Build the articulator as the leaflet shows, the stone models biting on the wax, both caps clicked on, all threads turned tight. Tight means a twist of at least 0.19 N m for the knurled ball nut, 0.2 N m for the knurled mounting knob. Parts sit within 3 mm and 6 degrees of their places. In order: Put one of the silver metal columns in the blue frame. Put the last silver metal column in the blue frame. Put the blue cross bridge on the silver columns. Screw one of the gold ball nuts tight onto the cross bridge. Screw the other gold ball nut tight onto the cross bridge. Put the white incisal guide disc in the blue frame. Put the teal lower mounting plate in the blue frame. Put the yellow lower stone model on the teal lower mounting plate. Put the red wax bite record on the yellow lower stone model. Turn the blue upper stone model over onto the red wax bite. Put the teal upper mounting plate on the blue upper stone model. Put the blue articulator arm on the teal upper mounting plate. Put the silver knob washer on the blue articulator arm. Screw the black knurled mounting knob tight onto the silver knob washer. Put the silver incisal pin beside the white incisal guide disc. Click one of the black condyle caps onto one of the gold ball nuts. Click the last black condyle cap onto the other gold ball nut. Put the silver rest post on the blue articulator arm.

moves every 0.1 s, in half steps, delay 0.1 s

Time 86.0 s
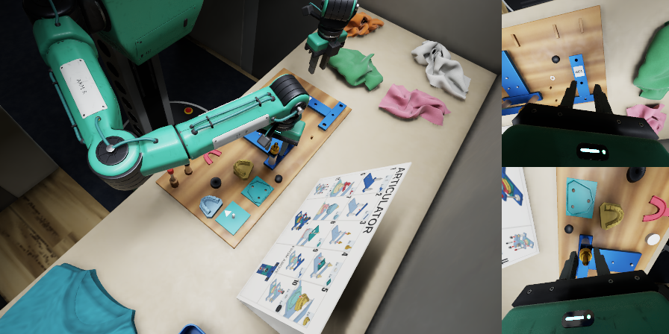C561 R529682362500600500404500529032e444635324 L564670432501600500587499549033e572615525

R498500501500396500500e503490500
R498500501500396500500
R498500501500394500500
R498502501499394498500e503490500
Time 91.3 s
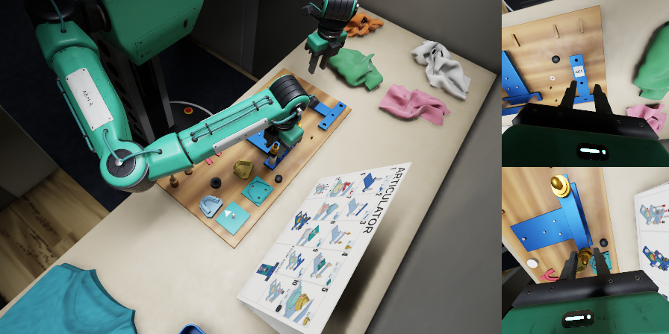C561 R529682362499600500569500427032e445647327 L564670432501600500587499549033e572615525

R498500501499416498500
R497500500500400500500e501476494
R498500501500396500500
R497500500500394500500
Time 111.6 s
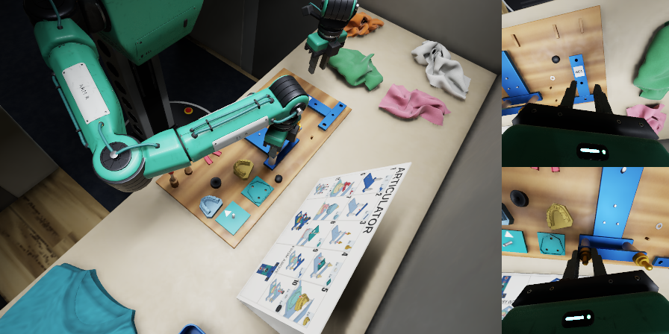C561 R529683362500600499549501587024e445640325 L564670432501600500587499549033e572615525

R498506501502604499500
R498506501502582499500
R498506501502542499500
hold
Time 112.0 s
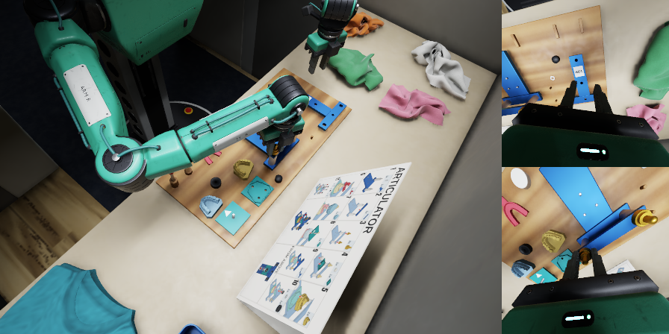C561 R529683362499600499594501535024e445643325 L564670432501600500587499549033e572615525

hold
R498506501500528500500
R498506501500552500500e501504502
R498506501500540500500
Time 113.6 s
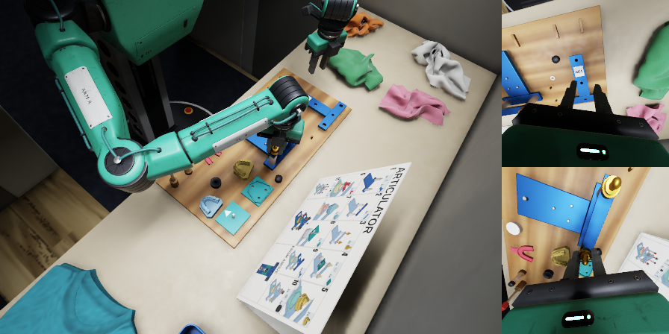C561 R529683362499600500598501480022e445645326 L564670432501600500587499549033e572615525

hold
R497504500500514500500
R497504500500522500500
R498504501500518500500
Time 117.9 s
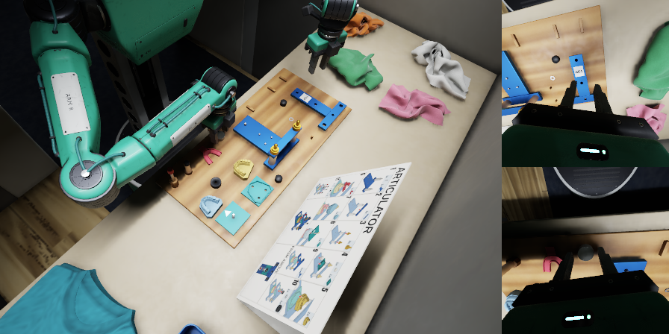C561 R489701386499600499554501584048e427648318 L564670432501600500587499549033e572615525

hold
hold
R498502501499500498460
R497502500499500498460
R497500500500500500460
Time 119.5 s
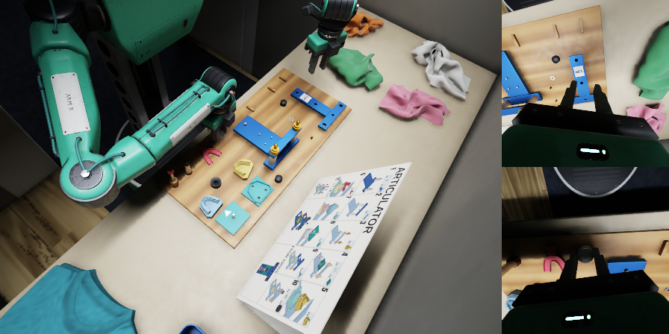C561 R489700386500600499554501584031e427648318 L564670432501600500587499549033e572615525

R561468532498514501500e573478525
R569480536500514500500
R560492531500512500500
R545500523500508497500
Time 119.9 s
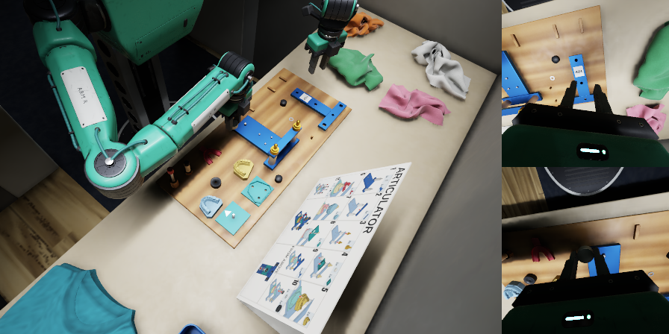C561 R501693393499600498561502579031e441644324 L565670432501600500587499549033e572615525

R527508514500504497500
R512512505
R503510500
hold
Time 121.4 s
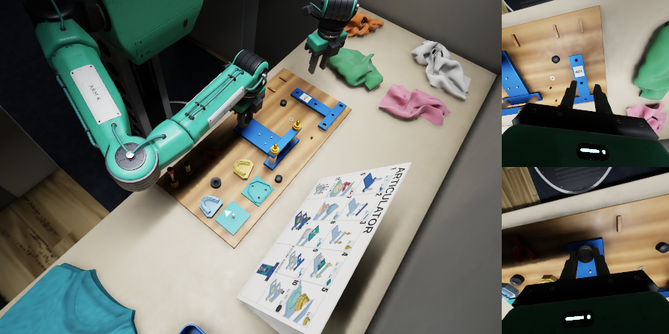C561 R509695396500600498565501576031e447646328 L564670432501600500587499549033e572615525

R498516501
R497514500
R497512500
hold
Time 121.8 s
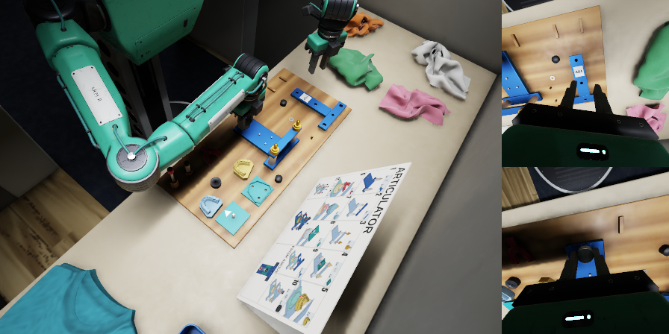C561 R509698396499600499564501577031e447647328 L564670432501600500587499549033e572615525

hold
hold
R497504500501500502510
hold
hold
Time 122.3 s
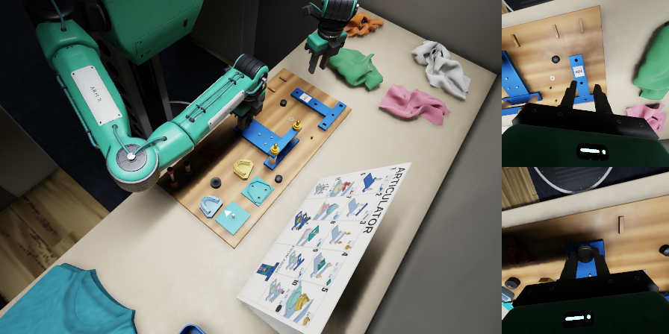C561 R509698396499600499564501577040e447647328 L564670432501600500587499549033e572615525

hold
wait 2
R497488500
R499472496
R504452476
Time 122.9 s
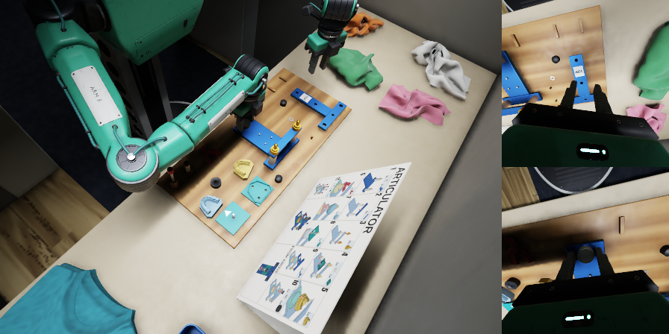C561 R509697396499600499564501577041e447647328 L564670432501600500587499549033e572615525

R506440454
R509442430
R512452414
R513458406e463462474
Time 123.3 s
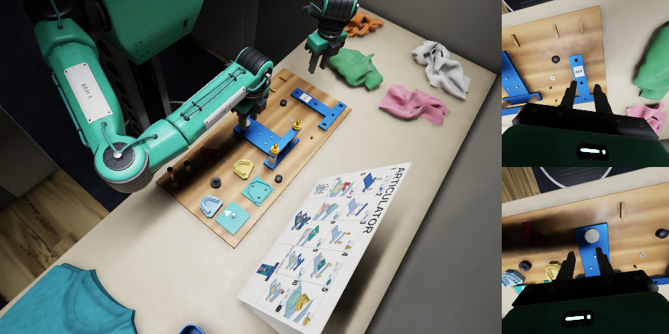C561 R511686387499600499564501577041e443640324 L564670432501600500587499549033e572615525

R513458406499500498540
R513456406499500498540
R513460409500500500540
R513474409500500500524
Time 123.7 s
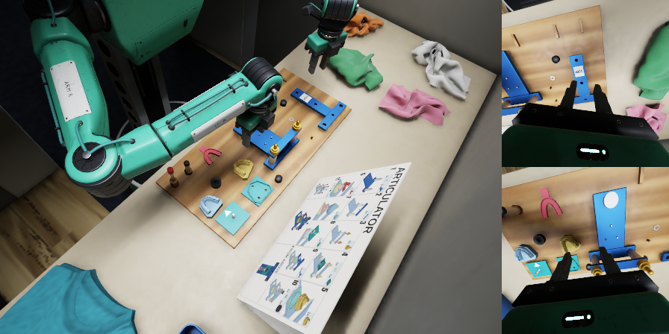C561 R514676366499600499564501577066e435633319 L564670432501600500587499549033e572615525

R512494412
R509534427
R506570445
R504580458e489526499
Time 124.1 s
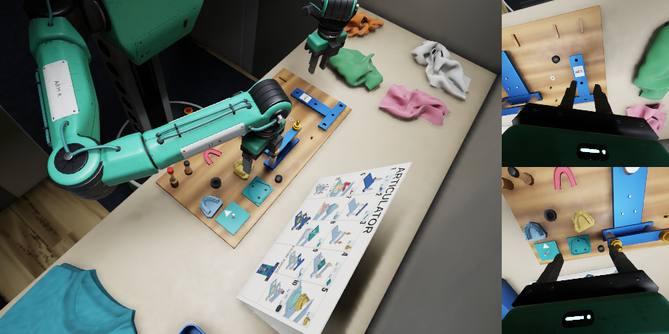C561 R517675348499600500564501577090e430633317 L564670432501600500587499549033e572615525

R504568468e496520501
R502546480
R501528489
R499512496
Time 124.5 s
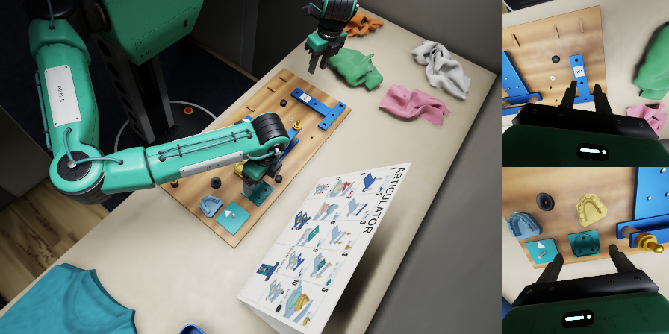C561 R518689341499600500564501577090e428638317 L564670432501600500587499549033e572615525

R497506500
hold
hold
hold
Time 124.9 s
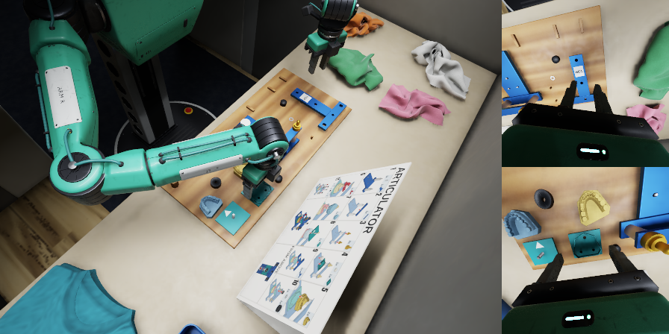C561 R518691340499600499564501577090e428639317 L564670432501600500587499549033e572615525

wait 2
R498514501
R498530501500502500500
R500544503
R501548502
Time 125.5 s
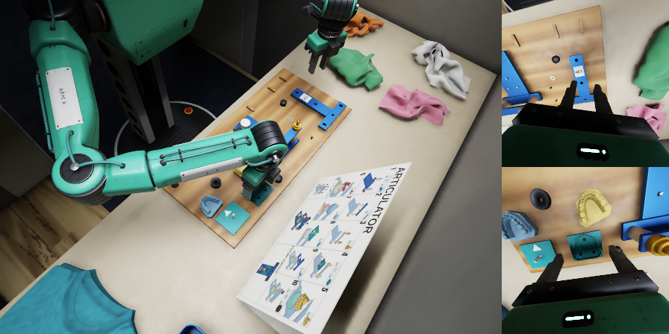C561 R518695340499600499564501576090e428640317 L564670432501600500587499549033e572615525

R498540501
R498528501499500498500
R498514501
hold
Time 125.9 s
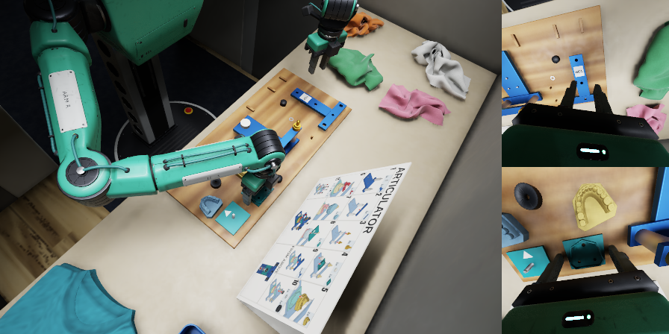C561 R518703340499600499565501576090e428644318 L564670432501600500587499549033e572615525

hold
R498502501500500500460
R497502500500500500460
R497500500500500500460
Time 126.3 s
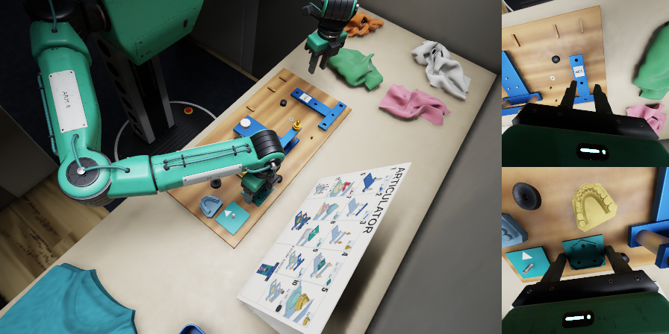C561 R518703340499600499565501576073e428644318 L564670432501600500587499549033e572615525

R498500501500500500490
R498500501500500500490
R498500501500500500490
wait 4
R498488501
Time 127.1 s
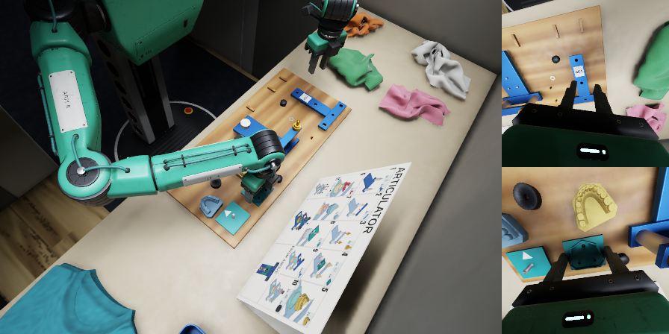C561 R518703340499600499565501576073e428644318 L564670432501600500587499549033e572615525

R498468504
R499440514
R501420526e517460499
R503406534e521454501
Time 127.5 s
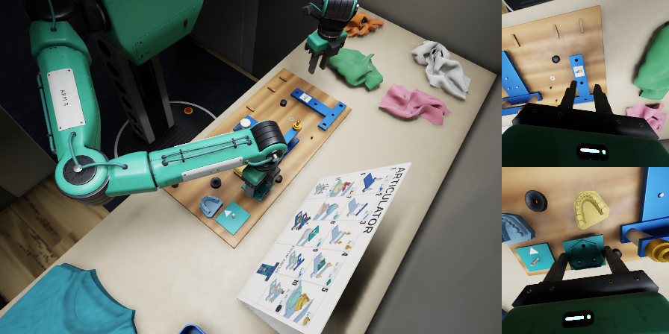C561 R518694342500600499565501576073e428642317 L564670432501600500587499549033e572615525

R502406543e527454504
R503416557
R506430573
R507460590
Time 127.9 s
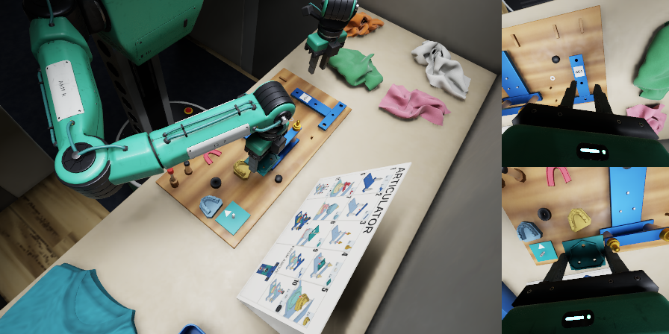C561 R519674352500600499565501576073e433632318 L564670432501600500587499549033e572615525

R508494597
R507532593
R506560579
R504578567
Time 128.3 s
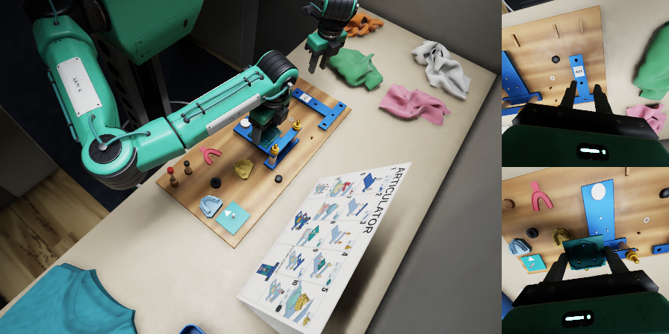C561 R522675372499600498565502576073e443632323 L564670432501600500587499549033e572615525

R502580553e521538519
R501568538e516530516
R503552526e510526512
R504536515e508518509
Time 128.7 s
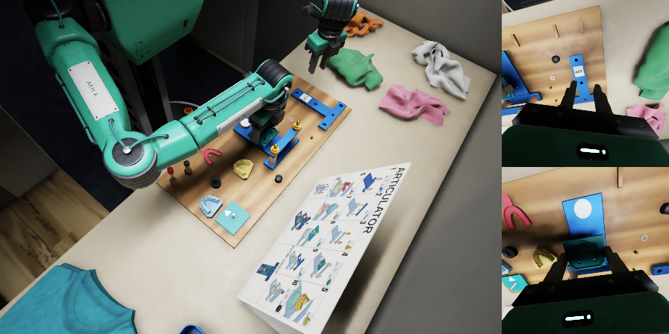C561 R522691382499600499565502576073e448640327 L564670432501600500587499549033e572615525

R504524507
R501512502
hold
hold
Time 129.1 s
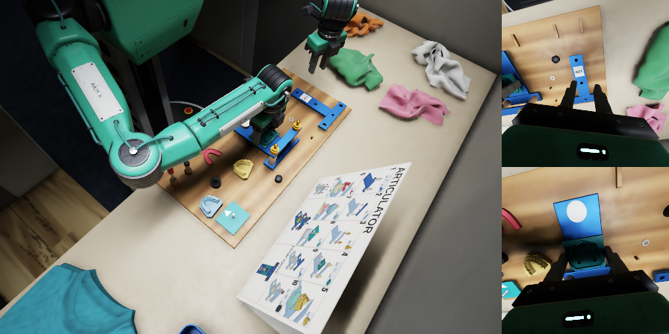C561 R524695384499600499564501576073e449643329 L564670432501600500587499549033e572615525

hold
hold
hold
R496500498
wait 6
R501508502500502500500
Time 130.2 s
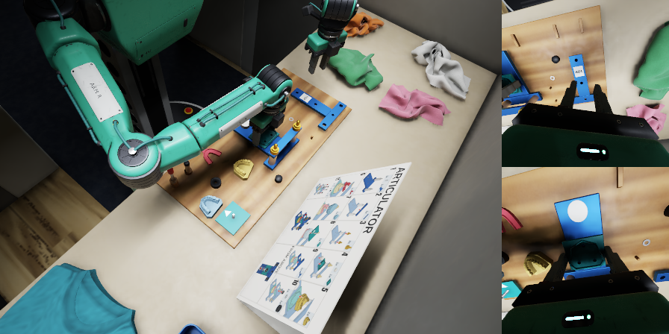C561 R523695383499600499565501576073e449643328 L564670432501600500587499549033e572615525

R503516503
R501518502
R498514501
R497508500
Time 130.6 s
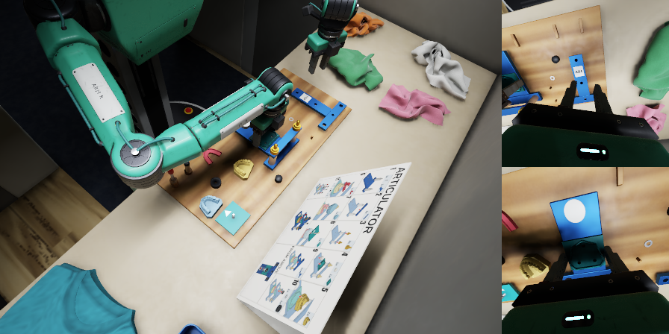C561 R524698384499600499565501576073e450645329 L564670432501600500587499549033e572615525

hold
hold
R497504500500500500510
hold
hold
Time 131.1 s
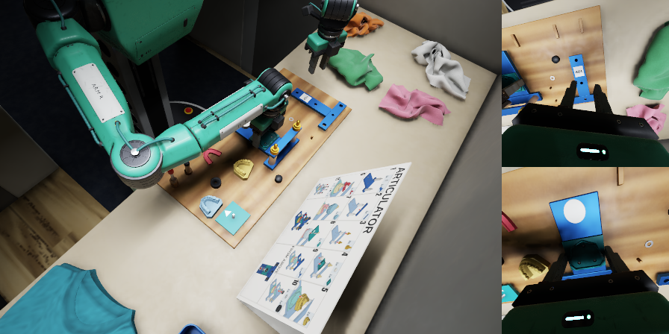C561 R524698384499600499565501576082e449645329 L564670432501600500587499549033e572615525

hold
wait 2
R497486500
R495472494
R481466471
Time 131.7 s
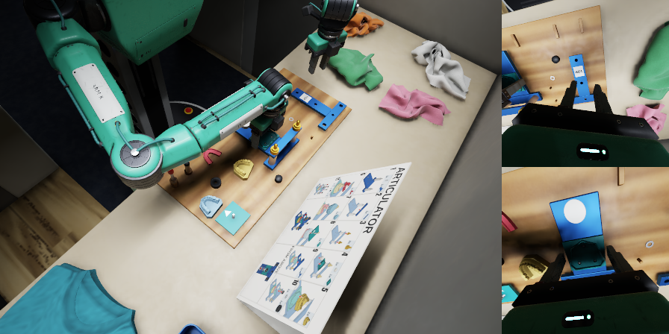C561 R524697384499600499565501576083e449645329 L564670432501600500587499549033e572615525

R465468443
R453480422
R450496415500502500494e427484459
R453504422
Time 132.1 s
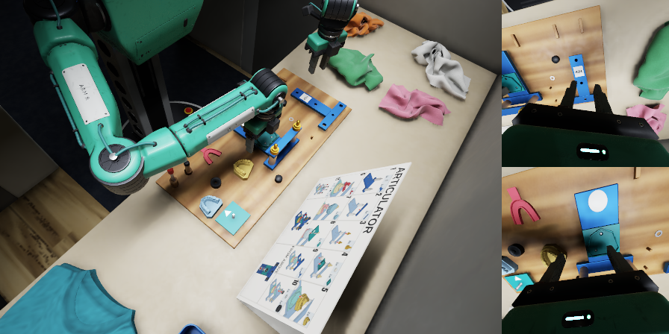C561 R519691375500600499565501576083e440641323 L564670432501600500587499549033e572615525

R462502435
R472502453
R483502473
R490502488
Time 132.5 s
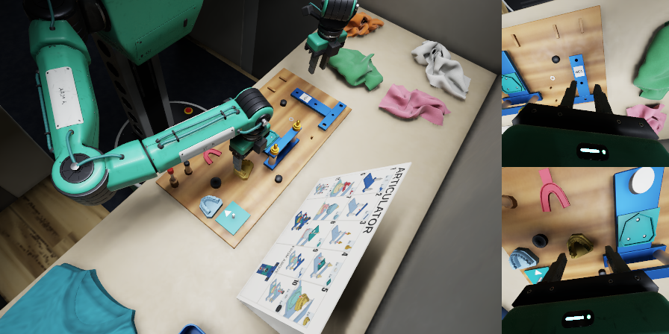C561 R510691359500600499566501575077e427640317 L564670432501600500587499549033e572615525

hold
hold
hold
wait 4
R498514501
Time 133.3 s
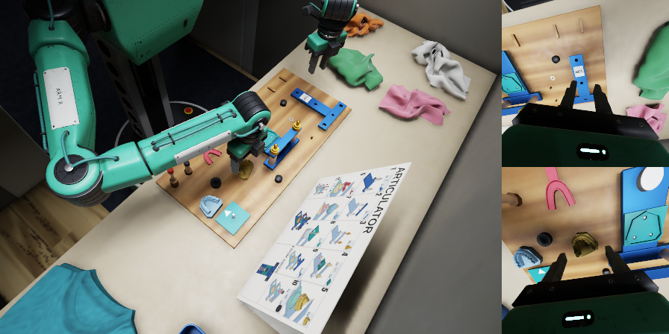C561 R509691357499600499566501575077e426640316 L564670432501600500587499549033e572615525

R498528501
R498540501
R498542501
R500536500
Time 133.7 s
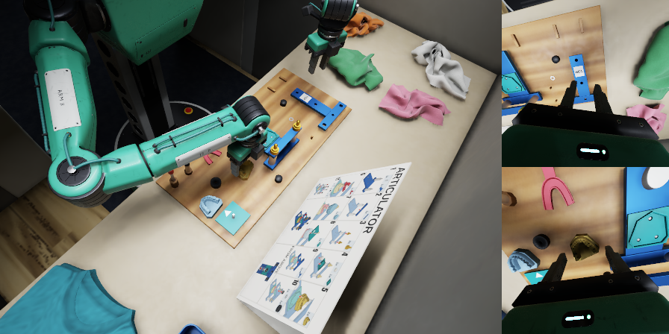C561 R509696357499600499566502575077e426642317 L564670432501600500587499549033e572615525

R497524500
R497514500
hold
hold
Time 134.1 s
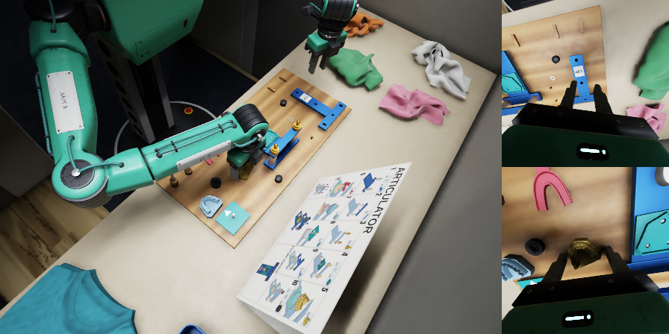C561 R509702357499600499566502575077e425645317 L564670432501600500587499549033e572615525

R498500501500500500479
hold
hold
hold
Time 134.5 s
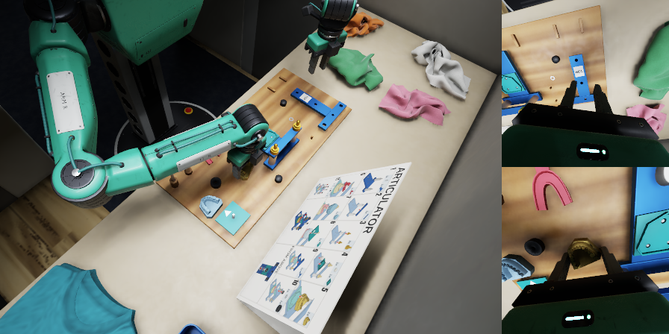C561 R509702357499600499566502575060e425645317 L564670432501600500587499549033e572615525

hold
R498500501500500500494
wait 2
R498488501
R502476506
R512462524500508500500
R524456545500514500500e543480511
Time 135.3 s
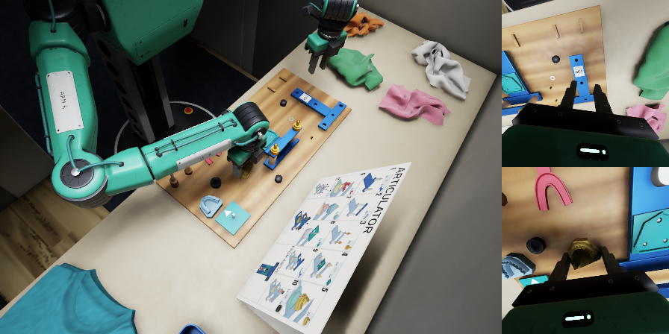C561 R509699358499600499566501575060e426644317 L564670432501600500587499549033e572615525

R537462563500520500500e562484521
R543472573500524500500e572492531
R544484575500524500500e571500535
R539492569502522499500e564502536
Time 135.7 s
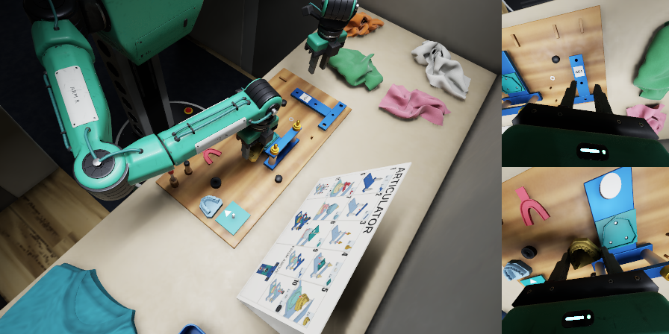C561 R517691370499600499576502565060e438641321 L564670432501600500587499549033e572615525

R533500556502518499500
R522506539500512500500
R514512523500508500500
R508514509
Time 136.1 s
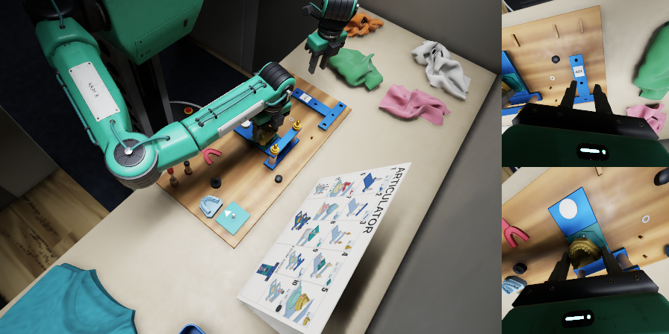C561 R524691382499600499584502554060e449642328 L564670432501600500587499549033e572615525

hold
hold
hold
hold
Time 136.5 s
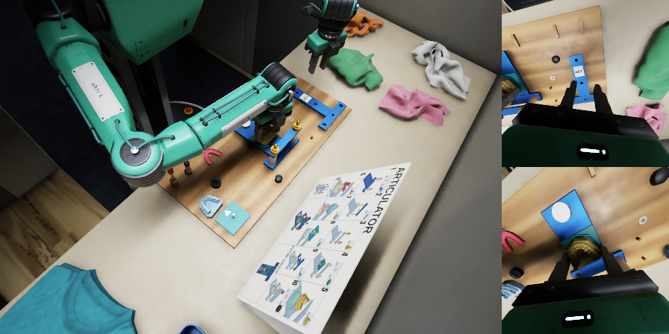C561 R525692383499600499585501553060e450643329 L564670432501600500587499549033e572615525

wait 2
R500508503
R500514503499500498500
R500516503
R500514500
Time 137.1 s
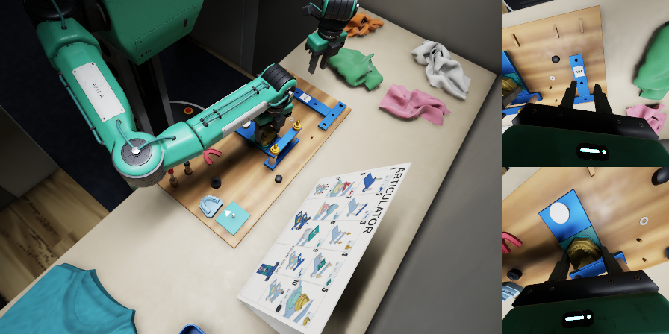C561 R526694383499600499585501553060e451644330 L564670432501600500587499549033e572615525

hold
hold
hold
R498504501500500500510
hold
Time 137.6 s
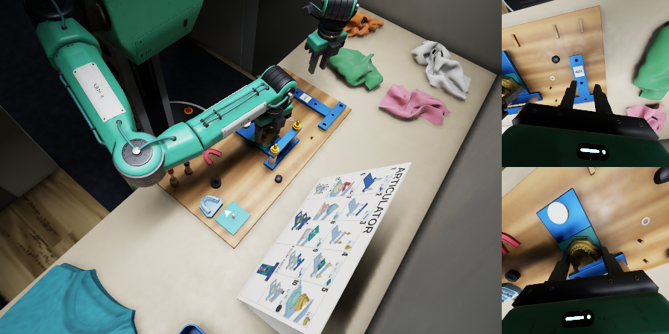C561 R526695383499600499585501553060e451645330 L564670432501600500587499549033e572615525

hold
R497500500
hold
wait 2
R498486501
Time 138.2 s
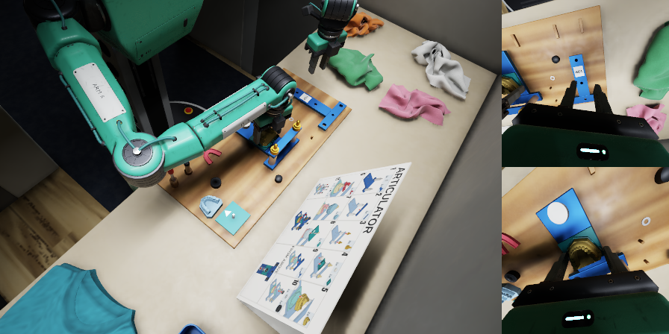C561 R526696383499600499585502553070e451645330 L564670432501600500587499549033e572615525

R494470499
R479450497500496500500
R455444493500492500500
R427464488500488500500
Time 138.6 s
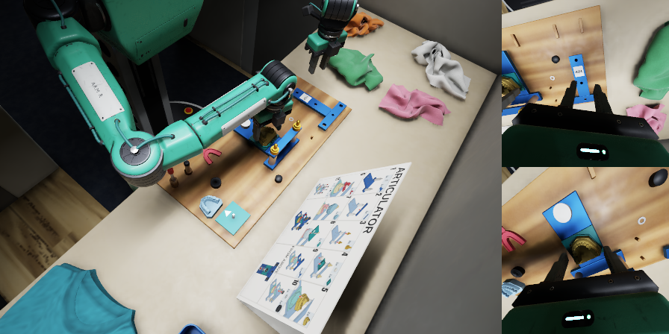C561 R524689383499600499584502554070e450642329 L565670432501600500587499549033e572615525

R404496481500484500500e427492457
R392514480500480500500
R391518482501480502464
R391520482501482502500
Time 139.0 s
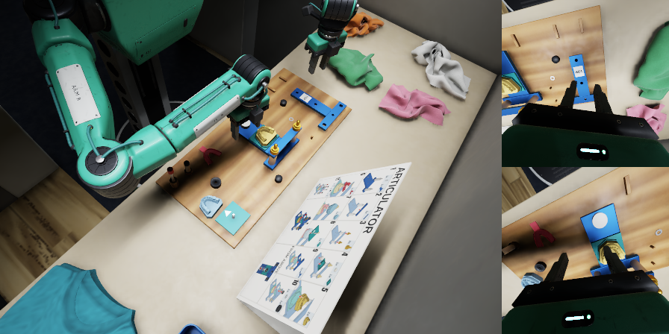C561 R506686380500600498577501563070e436640320 L564670432501600500587499549033e572615525

R397520482500482503500
R406520484500484503500
R424518487500486500500
R445514491500490500500
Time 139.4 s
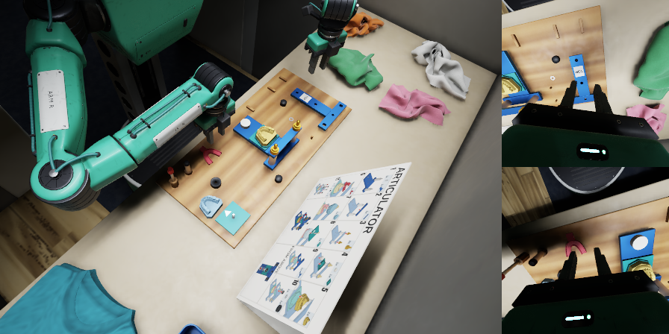C561 R485689376500600499568501573034e417642314 L564670432501600500587499549033e572615525

R466508494
R483504498500498503500
hold
hold
